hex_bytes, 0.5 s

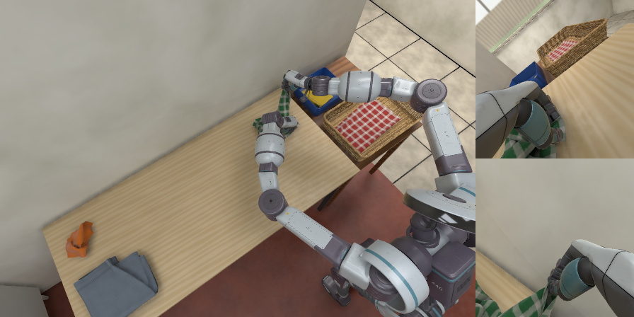R 211 1295 1049, -24 93 28, -60 -38 70, 0, tips 21 48 153, 31 63 155, 6 59 154. L 225 1479 873, -3 100 7, -84 1 -55, 19, tips 22 -38 153, 29 -78 155, 6 -76 155. Base. Camera 1500, -3 90 43, 100 4 0

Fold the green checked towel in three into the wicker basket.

800800800800800800FFF800800800800800800800800800800800800800800800FF98037A280180B873804800865802800800800
